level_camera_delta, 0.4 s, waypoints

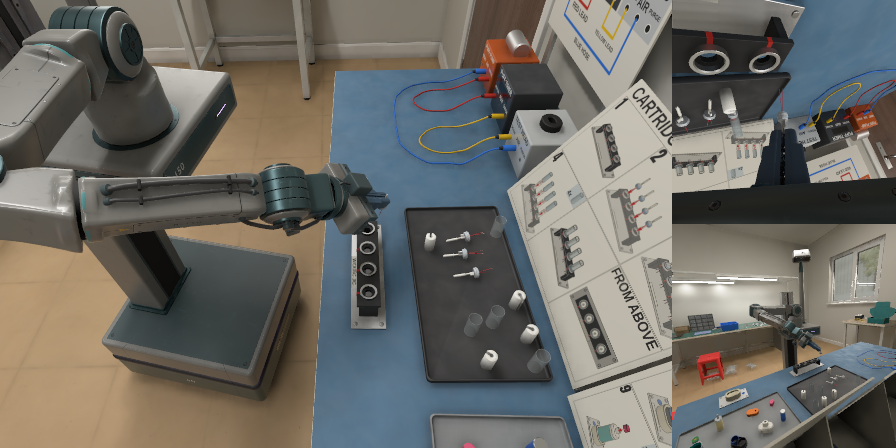R 57 532 511, 66 57 49, -43 -25 87, 1. Base. Camera 652, -3 76 65, 100 4 0

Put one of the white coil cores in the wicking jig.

R473499490478471481499 B500500500
